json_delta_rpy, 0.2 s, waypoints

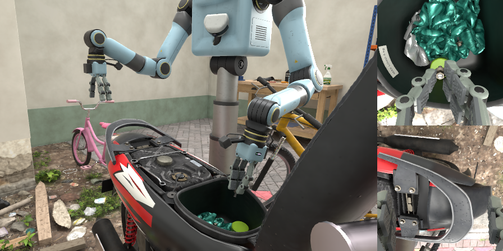R 515 -241 926, 0 0 -100, 0 -100 0, 104. L 389 361 725, 19 -14 -97, -38 -92 6, 10. Camera 946 731 1057, -68 -70 -22, -72 69 3

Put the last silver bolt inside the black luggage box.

{"right": {"position": {"x": 0.0, "y": 0.1, "z": 0.0}}, "left": {"position": {"x": 2.4, "y": -2.0, "z": -16.4}, "grip": 0.00}}
